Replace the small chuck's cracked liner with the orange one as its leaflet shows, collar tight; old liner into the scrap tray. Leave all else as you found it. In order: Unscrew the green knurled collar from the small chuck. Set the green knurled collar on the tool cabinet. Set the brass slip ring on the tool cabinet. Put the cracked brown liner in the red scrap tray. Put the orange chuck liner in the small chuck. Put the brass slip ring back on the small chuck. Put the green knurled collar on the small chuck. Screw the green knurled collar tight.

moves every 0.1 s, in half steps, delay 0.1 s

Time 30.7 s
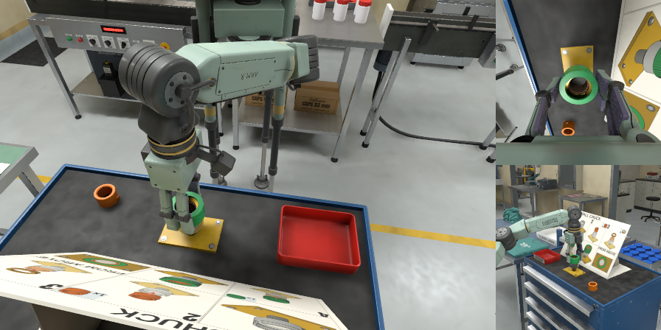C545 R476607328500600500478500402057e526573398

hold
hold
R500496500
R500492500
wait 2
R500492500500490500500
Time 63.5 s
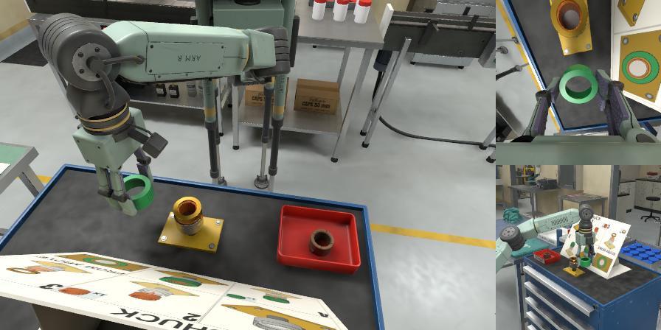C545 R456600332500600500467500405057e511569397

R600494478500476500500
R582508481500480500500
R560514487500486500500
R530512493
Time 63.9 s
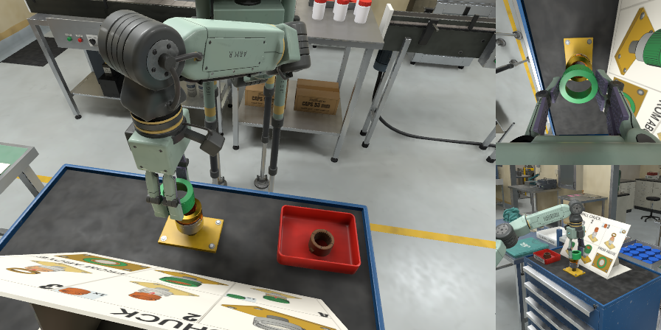C545 R474599328499600500483500402057e521568399

R510506497500498497500
hold
hold
R500500500
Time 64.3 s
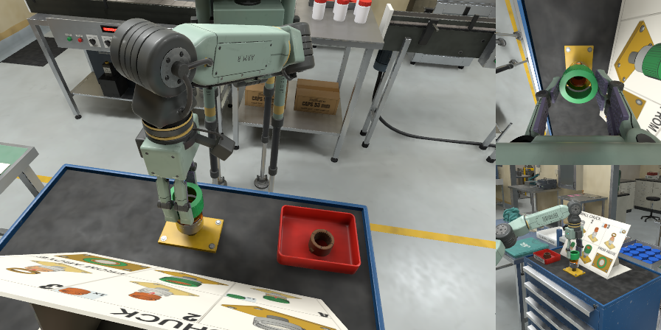C545 R476601328500600500484500401057e523569399

R500504500
R500508500
R500510500
R500510500
R500510500
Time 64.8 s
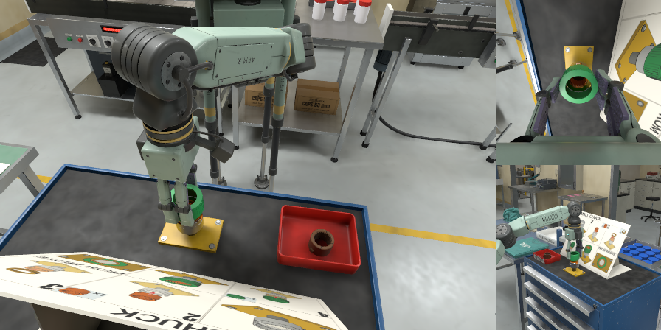C545 R476602328500600500484500401057e523569399

R500510500
R500508500
R500508500
R500508500
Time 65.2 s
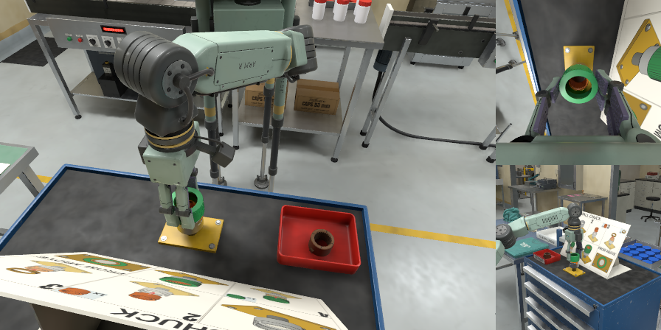C545 R476604328500600500484500401057e524570399

R500510500
R500510500
R500510500
hold
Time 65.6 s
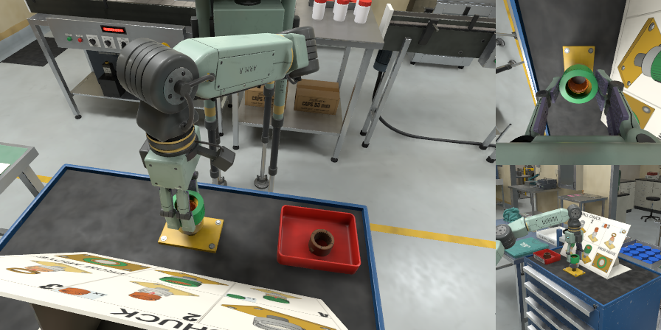C545 R476606328500600500484500401057e525571399

hold
R500502500500546500500
R500502500500592500500
R500502500500614500500
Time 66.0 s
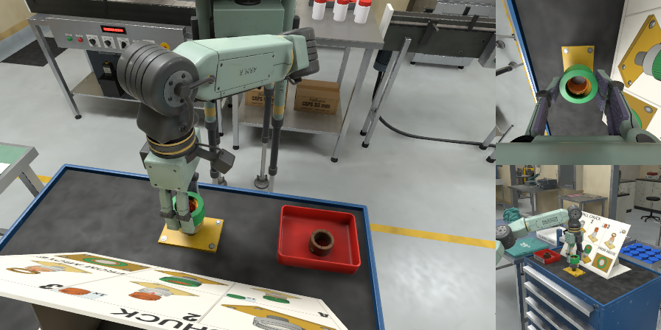C545 R476607328500600500464500407057e526572398

R500502500500614500500
R500502500500614500500
R500502500500614500500
R500502500500616500500
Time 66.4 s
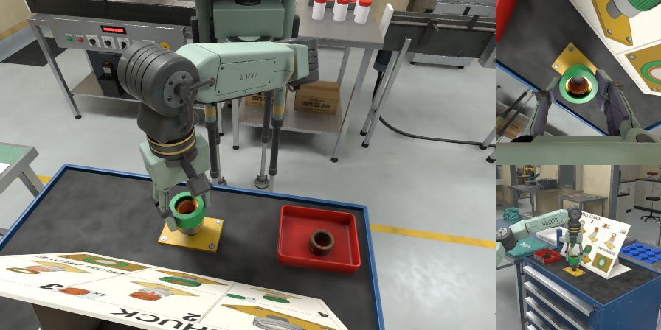C545 R476607328500600500412500453057e526574397

R500502500500616500500
R500502500500614500500
R500502500500616500500
R500502500500616500500
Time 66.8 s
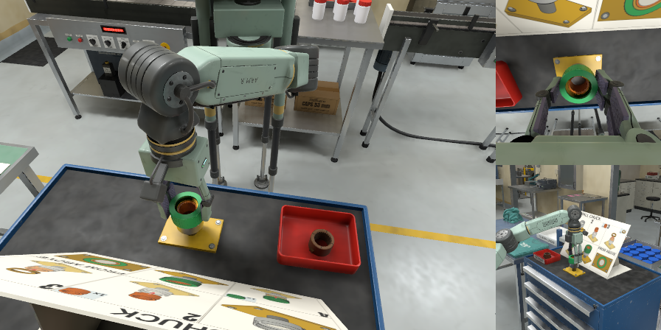C545 R476607327500600500410500543057e527578395

R498502501500616500500
R498502501500616500500
R498502501500616500500
R500502500500616500500
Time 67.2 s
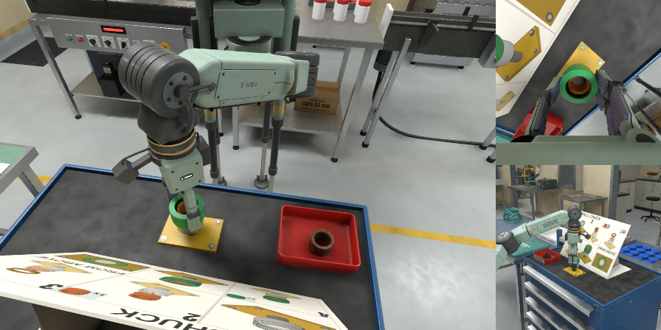C545 R476607327500600500471500596057e526580394

R501502502500614500500
R500502503500616500500
R500502503500616500500
R500502503500614500500
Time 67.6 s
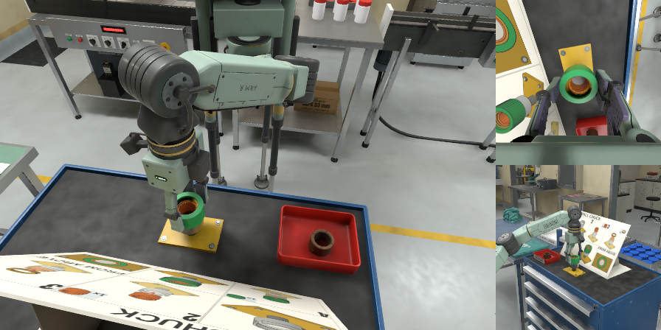C545 R476607327500600500542500591057e526582393

R500502503500614500500
R501502502500614500500e503500500
R501502502500614500500
R501502502500616500500
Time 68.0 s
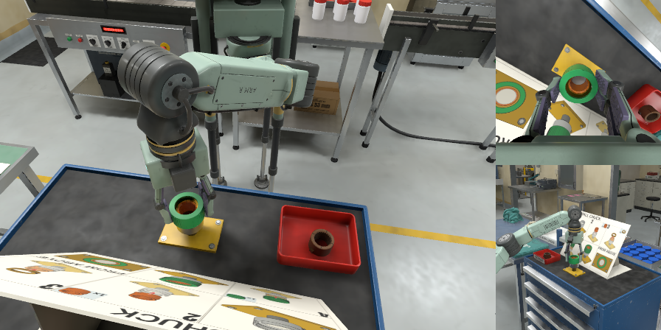C545 R476607328500600500598500522057e526583393

R501502502500610500500
R501502502500576500500
R501502502500536500511
hold
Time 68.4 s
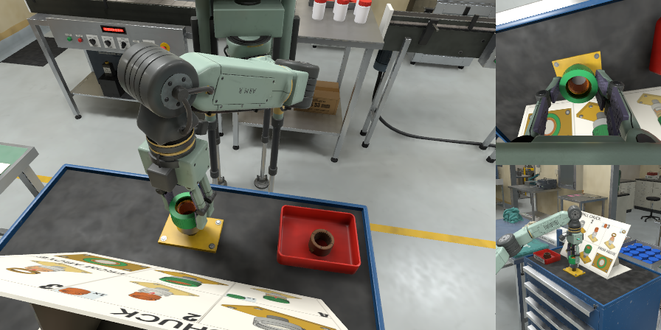C545 R476607328500600500591500459057e526584392

R501502502500502500500
hold
hold
hold
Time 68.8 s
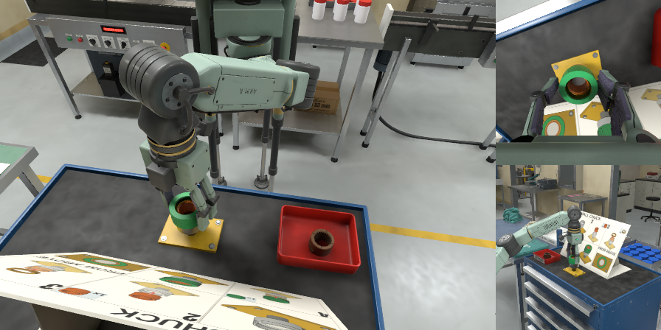C545 R476607328500600500590500456068e526584392

R500500500500492500500
R500500500500450500500
R500500500500406500500
R500500500500382500500
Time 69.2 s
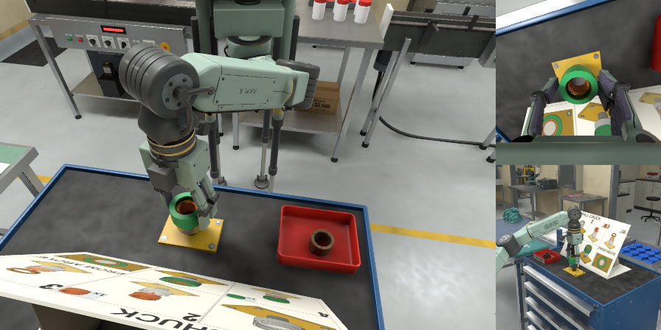C545 R476607328500600500595500469068e526584393

R500500500500378500500
R500500500500378500500
R500498500500374500500
R500498500500376500500e501482509
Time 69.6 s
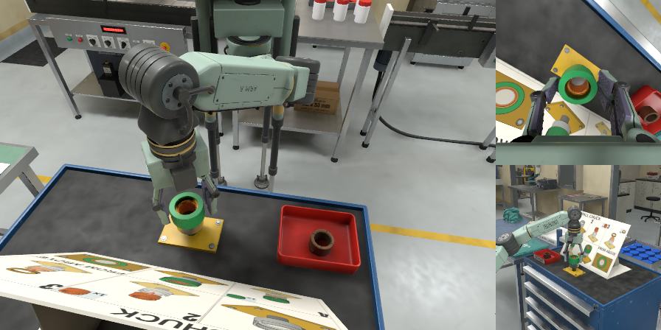C545 R476607328500600500579500561068e527581394

R500500500500374500500
R500500500500376500500
R499500498500376500500
R500500500500376500500
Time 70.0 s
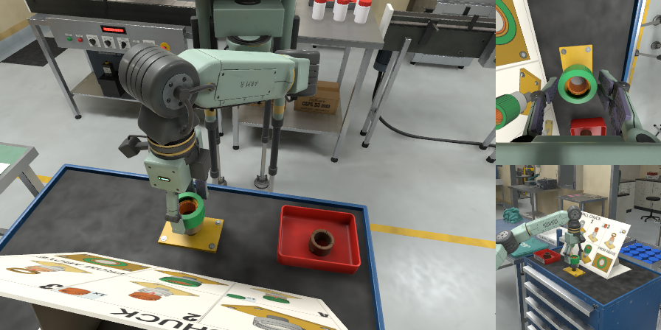C545 R476607328500600501501499600068e527578395

R500500500500376500500
R500500500500378500500
R500498500500374500500
R500498500500376500500
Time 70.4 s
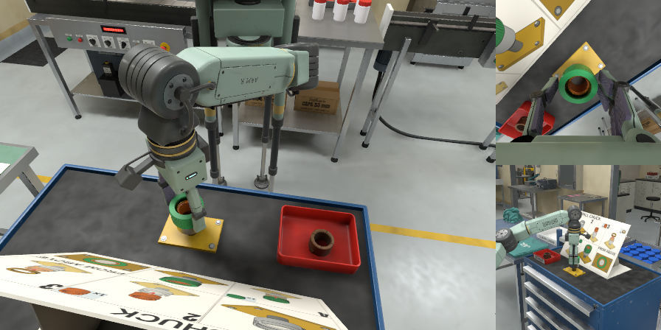C545 R476607328500600501423500564068e526575397

R500500500500374500500
R500500500500378500500
R500500500500378500500e499490506
R500500500500378500500e501498502
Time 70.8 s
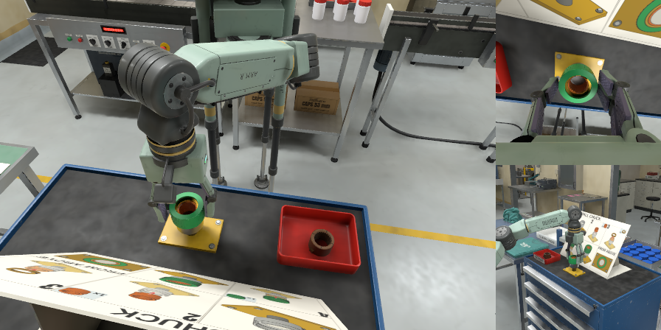C545 R476607328500600500402500481068e526572398

R500500500500374500500
R500500500500376500500e502502499
R500498500500378500500
R502502499500376500500e498498501
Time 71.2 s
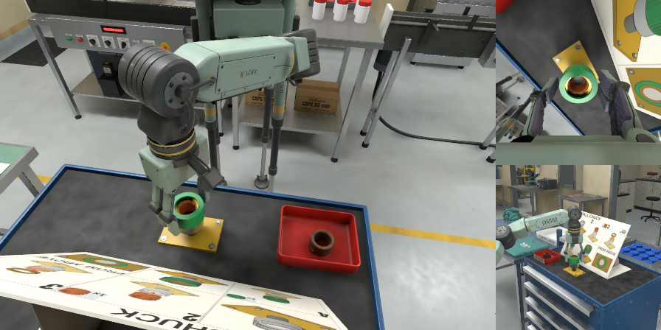C545 R476607328500600500455500411068e526571398

R500500500500378500500e500504500
R500500500500376500500
R500500500500384500478
R500498500500424500500
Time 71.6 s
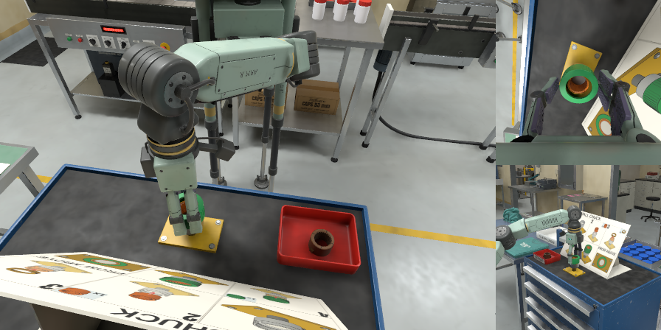C545 R476607328500600500540500408068e526570399

hold
hold
hold
hold
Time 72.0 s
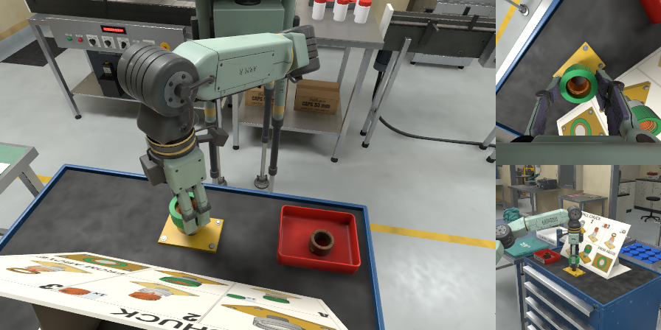C545 R476607328500600500560500420057e525570399

hold
hold
hold
hold
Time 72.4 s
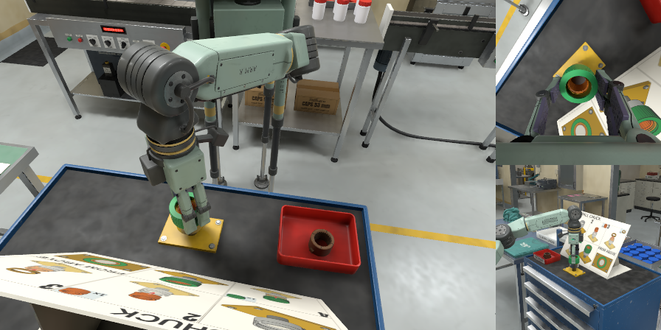C545 R476607328500600500559500420057e525570399

R501502502500548500500
R501502502500598500500
R501502502500622500500
R501502502500622500500
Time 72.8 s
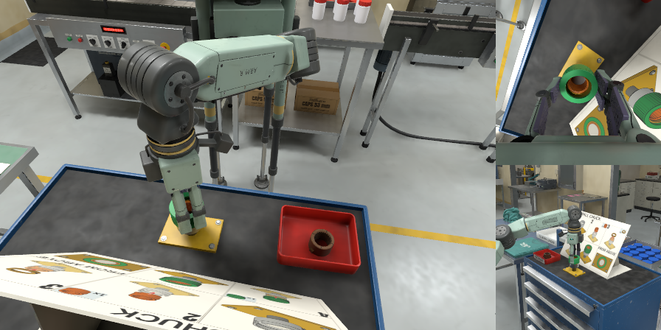C545 R476607328500600500520500402057e526572398

R500502500500626500500
R500502500500622500500
R500502500500622500500
R500502500500624500500
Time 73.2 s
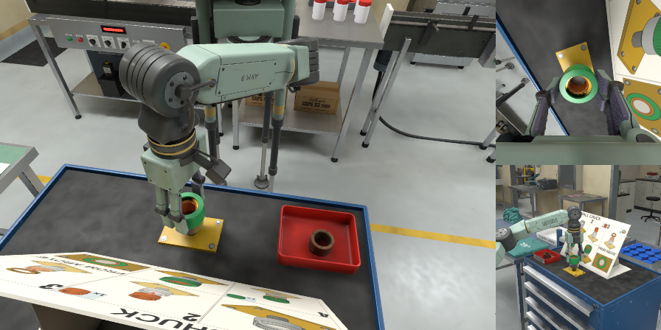C545 R476607328500600500445500416057e527575397

R500502500500622500500
R500502500500624500500
R500502500500622500500
R500502500500622500500
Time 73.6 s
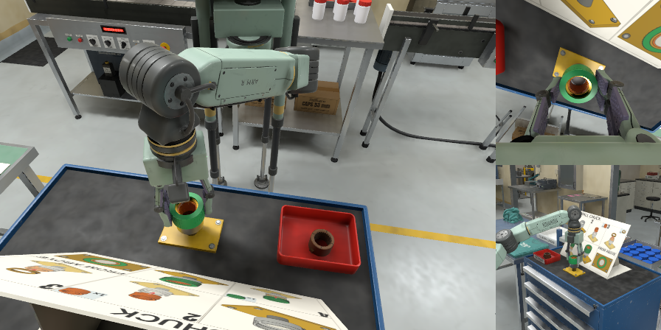C545 R476607327500600500400500501057e527578395

R500502500499622498500
R498502501500624500500
R498502501500624500500
R498502501500624500500
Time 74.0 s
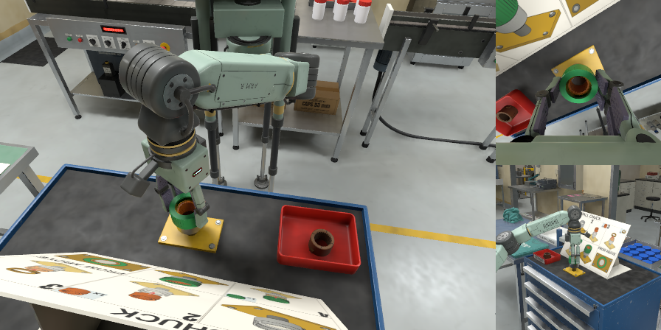C545 R476607327500600500428500570057e526580394

R498502501500624500500
R500502503500624500500
R500502503500624500500
R500502503500624500500
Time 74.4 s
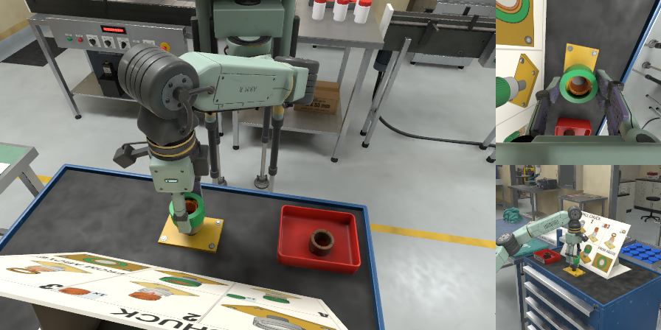C545 R476607327500600500520500598057e526583393

R500502503498624501500e507496503
R500502503498624501500
R500502503500622500500
R501502502500624500500
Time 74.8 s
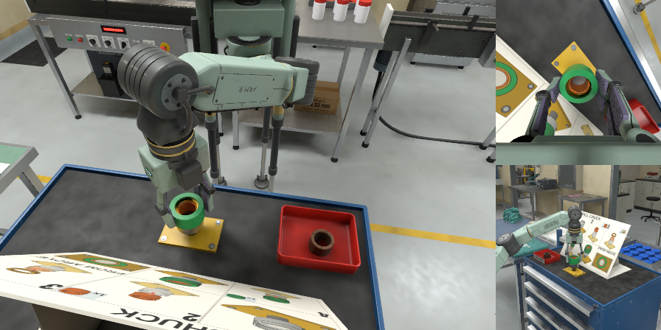C545 R476607328500600500589500546057e526583393

R501502502500622500500
R501502502500618500500
R501502502500580500500
R501502502500538500511
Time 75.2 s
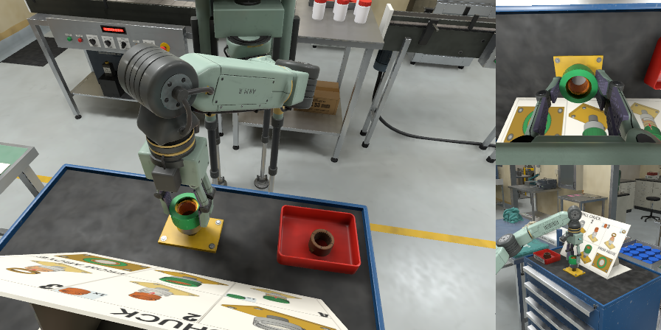C545 R476607328500600500596500473057e526584392

R501502502500514500500
hold
hold
R500500500500490500500
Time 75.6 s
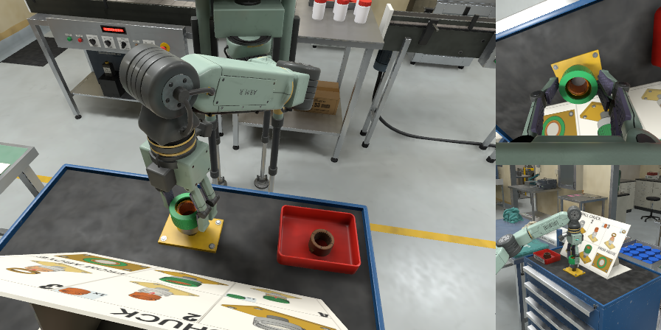C545 R476608328500600500590500456068e527584392

R500500500500450500500
R500500500500404500500
R500500500500382500500
R500498500500376500500
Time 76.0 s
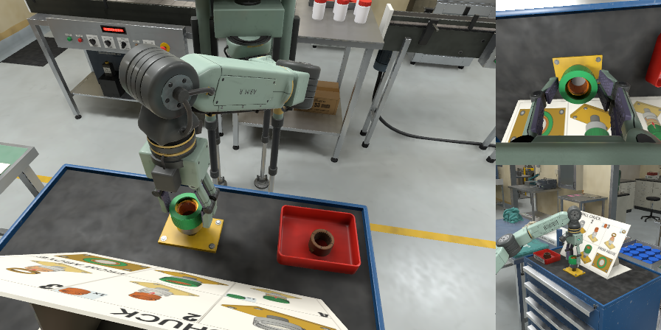C545 R476608328500600500599500489068e527584393

R500498500500376500500
R500500500498376501500
R500500500498378501500
R500500500500376500500
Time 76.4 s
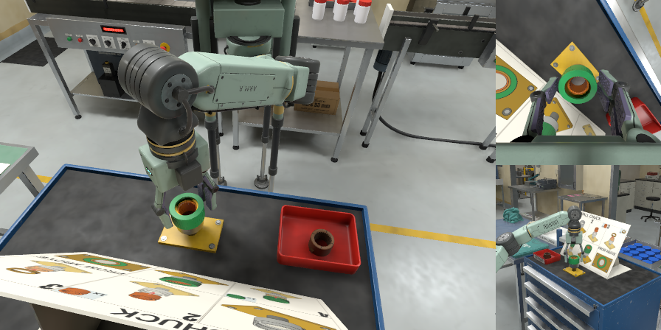C545 R476608328500600500563500577068e527581394

R500500500501374502500
R497500500500378500500
R500500500500376500500
R500500500500376500500
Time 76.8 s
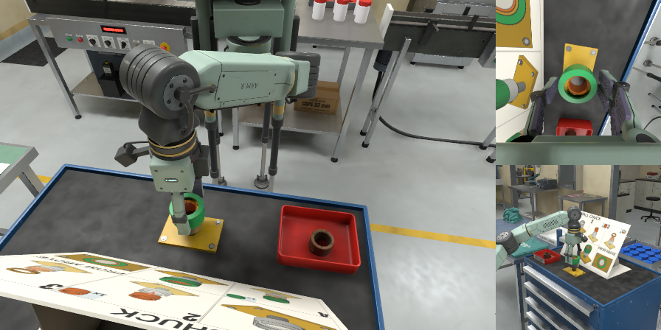C545 R476608328500600500479500598068e527579395

R502500499500374500500
R500500500500374500500
R500500500498376501500
R500498500500378500500
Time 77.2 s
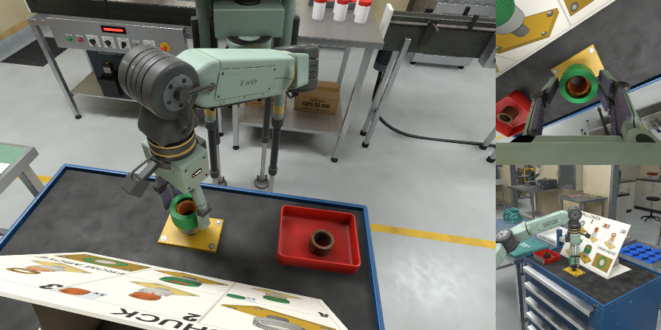C545 R476608328500600500410500544068e527576396

R500498500500378500500
R500500500500376500500
R500500500500376500500
R500500500500374500500
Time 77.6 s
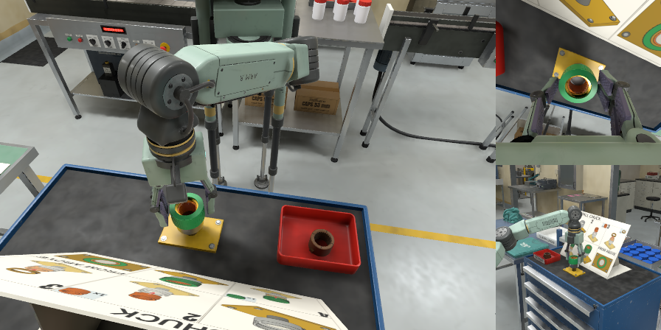C545 R476607328500600500409500459068e526572398

R500500500500376500500e501498502
R500500500500376500500
R502502499500376500500e501498502
R500500500500378500500e502504499
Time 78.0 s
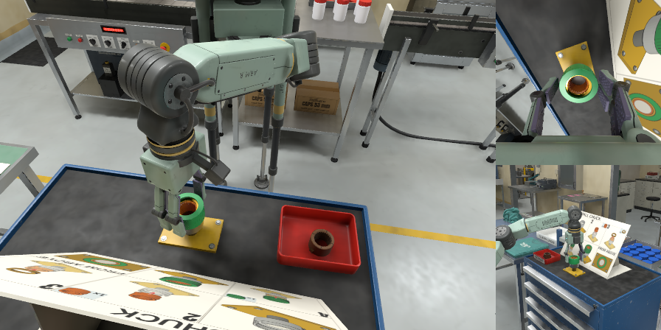C545 R476608328500600500465500406068e526571398

R500500500500378500500
R500500500500382500478
R500498500500424500500
hold
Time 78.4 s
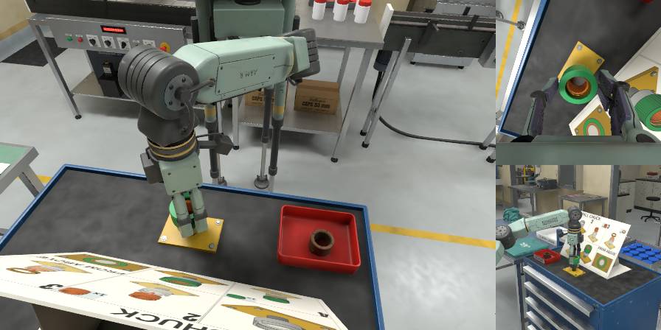C545 R476607328500600500555500417067e525570399

R500500500500496500500
hold
hold
hold
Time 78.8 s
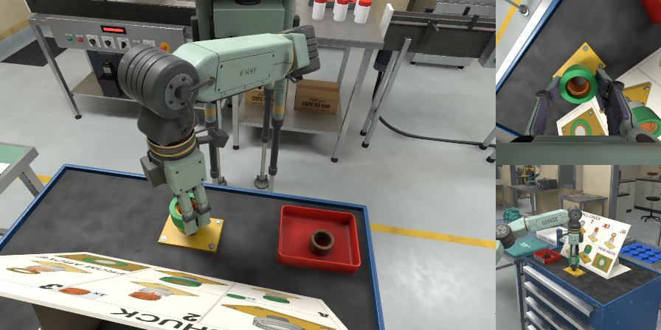C545 R476607328500600500560500420057e526570399

hold
hold
hold
R500500500500548500500
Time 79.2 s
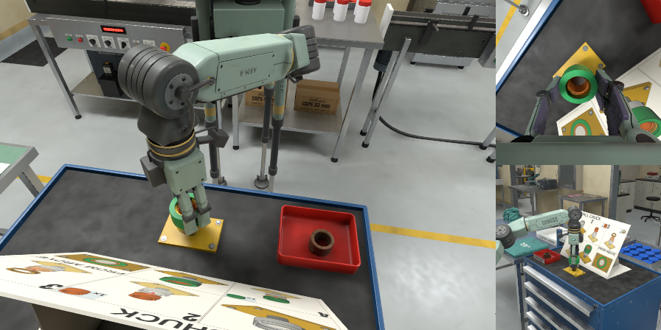C545 R476607328500600500559500420057e525570399

R500500500500598500500
R500500500500622500500
R500500500500622500500
R500500500500624500500
